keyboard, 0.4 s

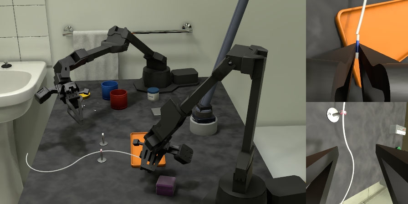R -246 633 1290, 36 66 -66, 14 -73 -67, 40. L -28 721 1190, -23 77 59, 29 -53 80, 2. Camera 760, 0 41 91, 100 1 0

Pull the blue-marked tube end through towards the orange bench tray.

L> d1 f1 z16
